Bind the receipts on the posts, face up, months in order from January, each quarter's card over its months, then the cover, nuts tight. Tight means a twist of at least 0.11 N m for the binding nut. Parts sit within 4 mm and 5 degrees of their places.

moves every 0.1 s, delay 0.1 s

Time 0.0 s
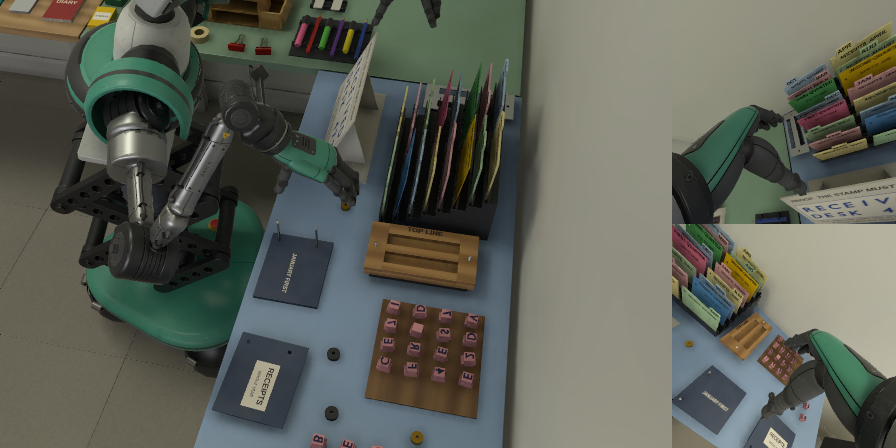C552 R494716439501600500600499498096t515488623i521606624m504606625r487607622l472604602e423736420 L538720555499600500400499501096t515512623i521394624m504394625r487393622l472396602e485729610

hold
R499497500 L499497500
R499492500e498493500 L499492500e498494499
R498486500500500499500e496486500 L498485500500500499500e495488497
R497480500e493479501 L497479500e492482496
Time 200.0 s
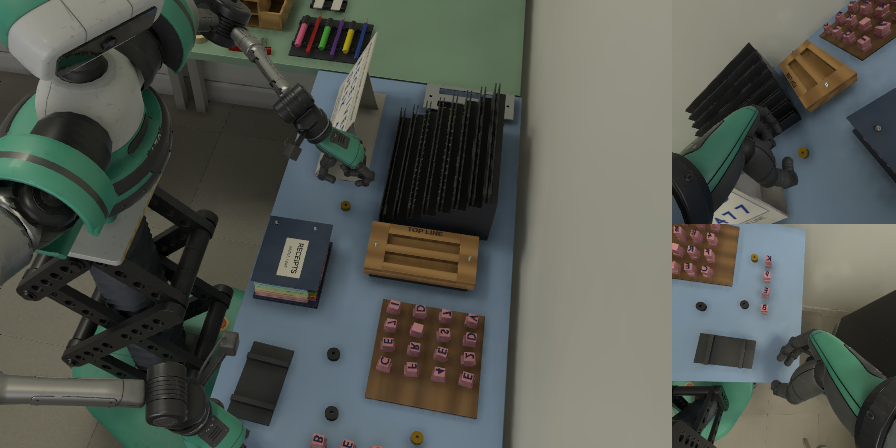C552 R457757355473584547571550451031t515524624i524570625m506570625r490540566l478539560e372675341 L508778493500600500402500519023t516480607i516427608m506457574r490460566l478461559e442732572

L500516500
L500516500t500499500i500501500
L500514500t500499500i500503499m501500499
L500513500i499500500m501500500
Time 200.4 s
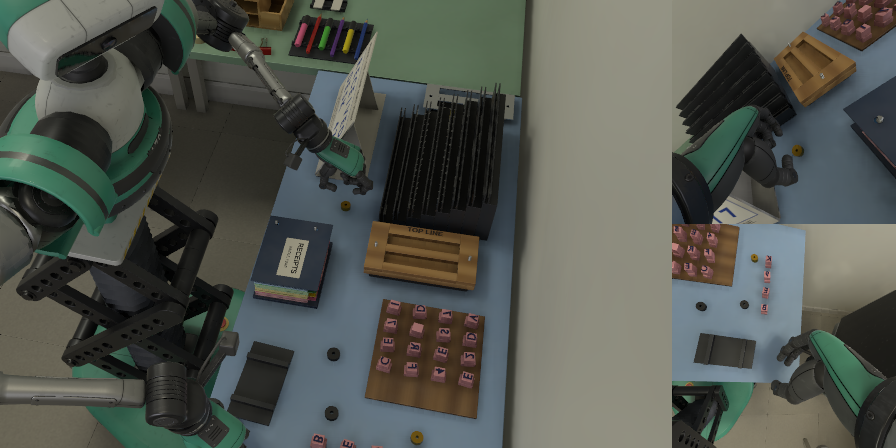C552 R457757355473584547571550451031t515524624i524570625m506570625r490540566l478539560e372675341 L508784493500600500402500519019t517478606i517430607m506457574r490460566l478461559e440734572

L500512500i500501500
L500511500t500499500i500499500
L500508500i500499500
L500506500
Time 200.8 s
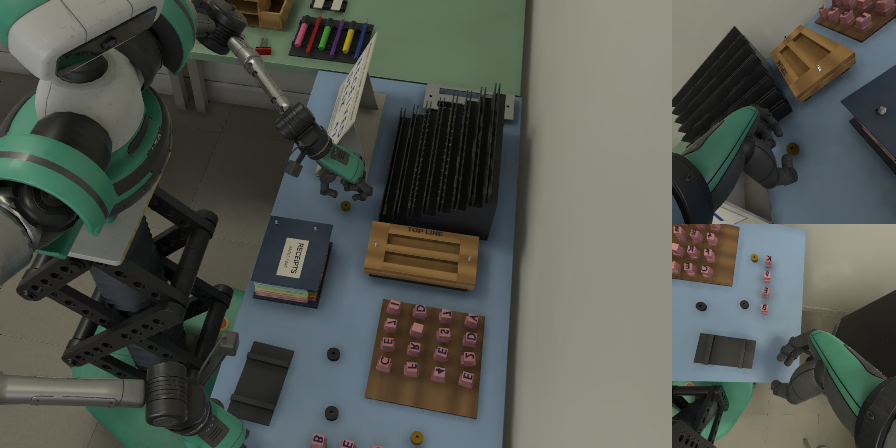C552 R457757356473584547571550451031t515524624i524570625m506570625r490540566l478539560e372675341 L508789493500600500402500519017t517476606i517430607m507457574r490460566l478461559e439735571

L500505500
L500504500
L500503500
hold
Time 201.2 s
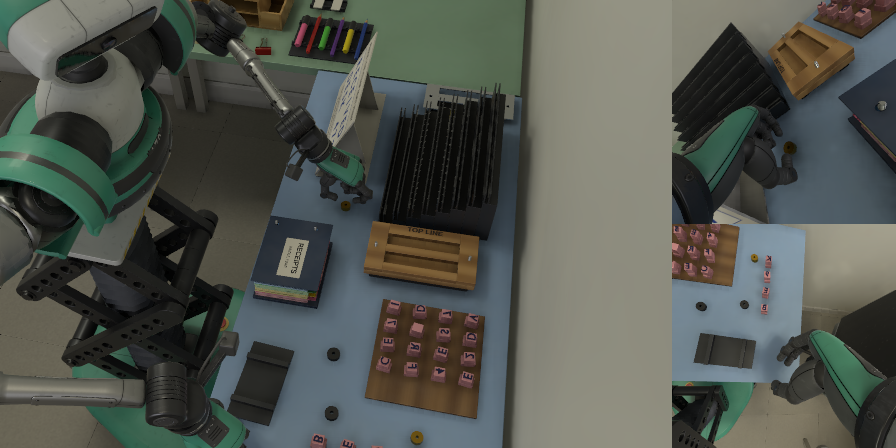C552 R457757355473584547571550451031t515524624i524570625m506570625r490540566l478539560e372675341 L508791493500600500402500519017t517476606i517430607m507457574r490460566l478461559e439736571

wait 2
L501501501
L501503501
L501506500
L500509499
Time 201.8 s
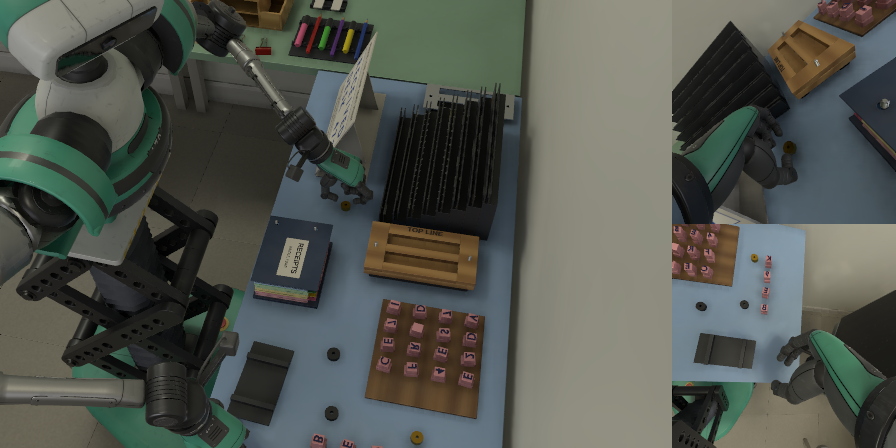C552 R457757355473584547571550451031t515524624i524570625m506570625r490540566l478539560e372675341 L508792493500600500402500519017t517476606i517430607m507457574r490460566l478461559e439736570

L500509500
L500506500
L500503500
L500502500
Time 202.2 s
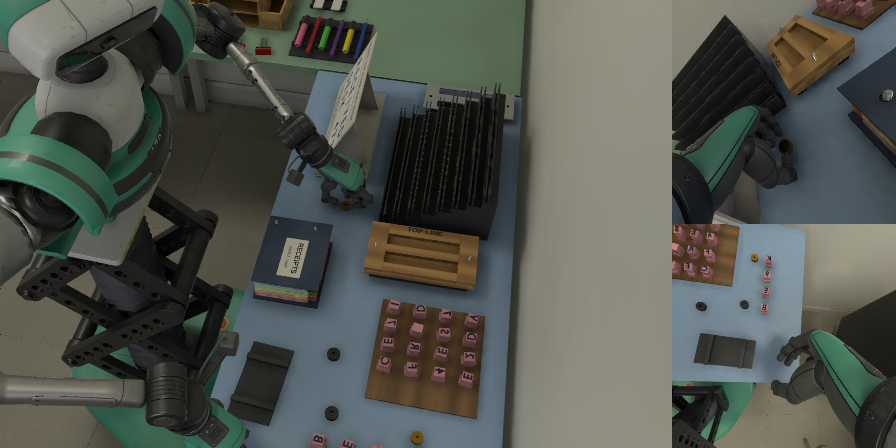C552 R457757356473584547571550451031t515524624i524570625m506570625r490540566l478539560e372675341 L508795493500600500402500519017t517476606i517430607m507457574r490460566l478461559e438737570

L499502500
hold
L500501500
hold
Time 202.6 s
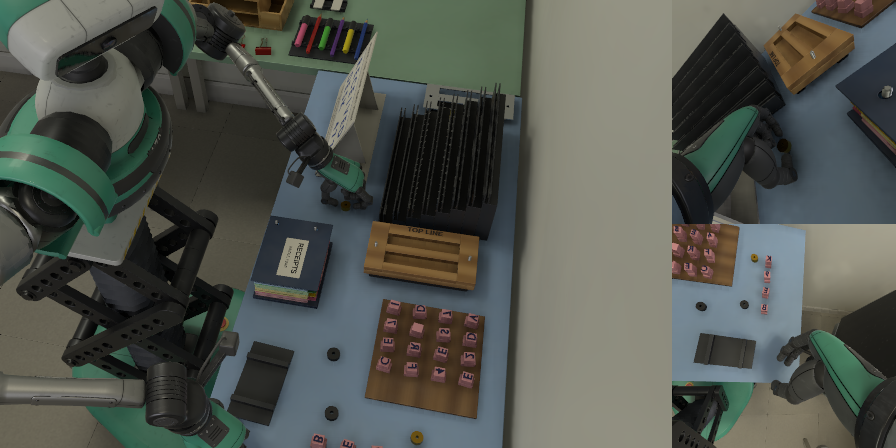C552 R457757355473584547571550451031t515524624i524570625m506570625r490540566l478539560e372675341 L508795493500600500402500519017t517476606i517430607m507457574r490460566l478461559e438737570

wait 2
L500500500
L500501500
hold
L499502500
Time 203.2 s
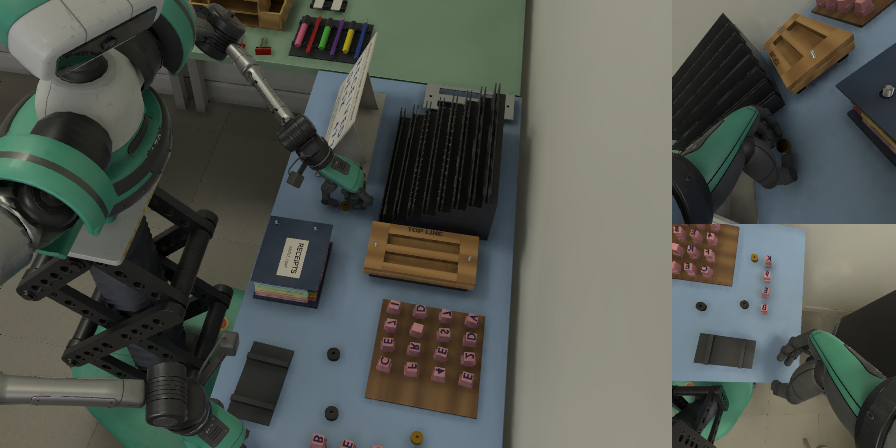C552 R457757355473584547571550451031t515524624i524570625m506570625r490540566l478539560e372675341 L508796493500600500402500519017t517476606i517430607m507457574r490460566l478461559e438738570

hold
L500502500
hold
hold
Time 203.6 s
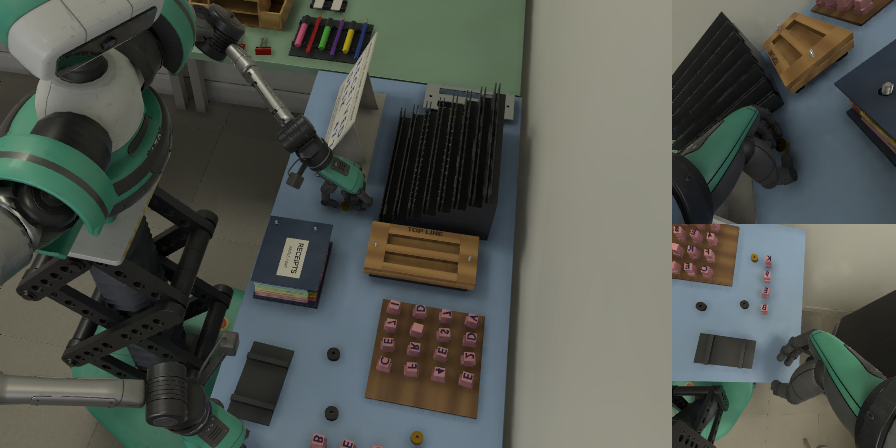C552 R457757355473584547571550451031t515524624i524570625m506570625r490540566l478539560e372675341 L508797493500600500402500519017t517476606i517430607m507457574r490460566l478461559e438738569

hold
hold
L500501500
hold
L500502500
hold
Li499499501
hold
Lt500501501i499499502
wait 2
L501502502
L502501502t501497500i500502501
Lt501495500i501505501
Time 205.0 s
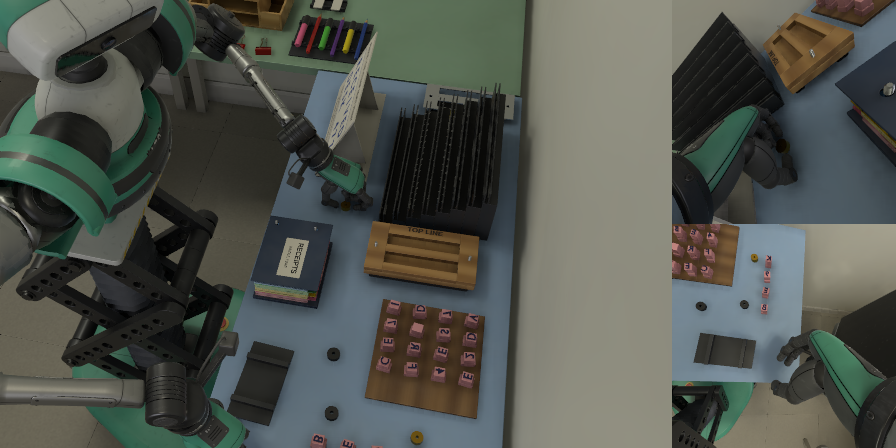C552 R457757355473584547571550451031t515524624i524570625m506570625r490540566l478539560e372675340 L509796493500600500402500519017t517476607i517432608m507457574r490460566l478461559e438738569

L501502502i501505500
Lt500497500i500505500
Lt500498500i500505500
Lt500498500i500504500
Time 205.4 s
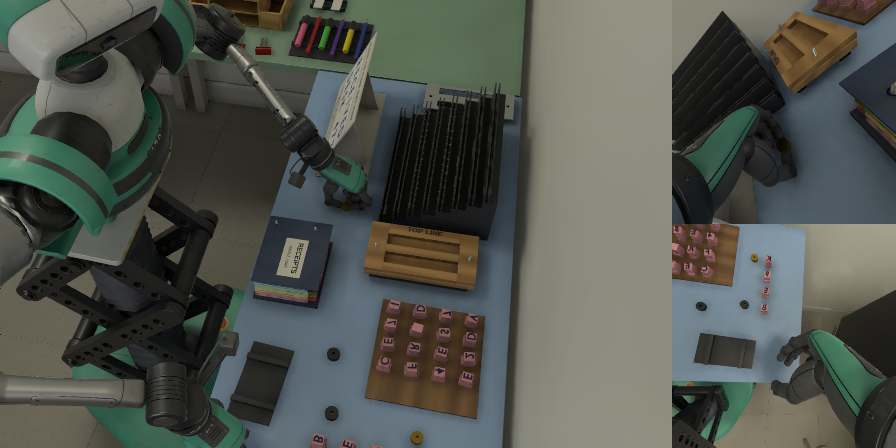C552 R457757355473584547571550451031t515524624i524570625m506570625r490540566l478539560e372675340 L509797493500600500402500519009t518471606i518438608m507457574r490460566l478461559e438738570

Lt500501500i500501500
Lt500498499i501502499m500500499r500500499l501500499
Lt500495498i501505498m500500497r500500497l501500497
L499501500i501505498
Lt500494498i501507498m500500497r500500497l501500497
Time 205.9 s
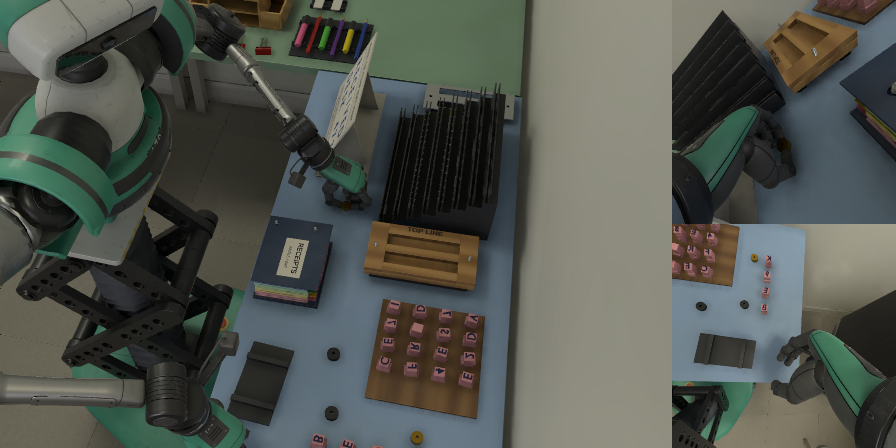C552 R457757356473584547571550451031t515524624i524570625m506570625r490540566l478539560e372675341 L509797493500600500402500519007t518470606i518438607m507457572r490460563l479461557e438738570

Li501508497m500500497r500500497
L500500500m500500497l500500498
L499493500m500500497r500500497l500500498
L499485500
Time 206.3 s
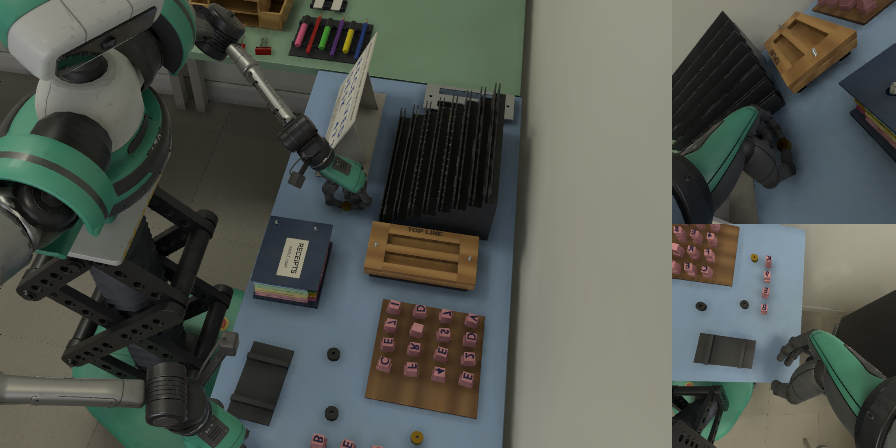C552 R457757355473584547571550451031t515524624i524570625m506570625r490540566l478539560e372675341 L509796493500600500402500519007t518469606i518438608m507457568r490460560l479461554e438737570

L500478499500501499500m500500497r500499497l500499498
L498476496500503500500
L495476490501508500500m500500497l500499498
L491476483500513500500
